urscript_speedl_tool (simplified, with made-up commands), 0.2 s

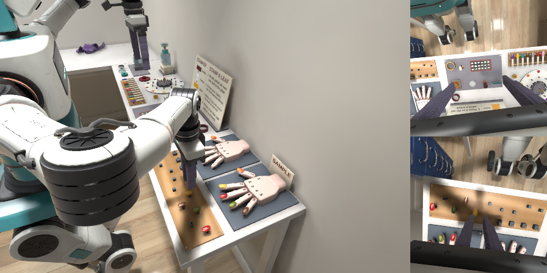R -46 498 460, 0 100 0, -41 0 91, 24. L -248 286 889, 0 100 0, -46 0 89, 128. Base. Camera 556, 0 59 81, 100 0 0

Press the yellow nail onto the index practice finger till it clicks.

right: speedl(in_tool([0.039, -0.042, 0.039, -0.01, -0.01, -0.01]), a=5)
right: rq_move(208)
left: speedl(in_tool([0.000, 0.000, 0.000, 0.00, 0.00, 0.00]), a=5)
left: rq_move(0)
set_base([0.000, 0.000, 0.00])
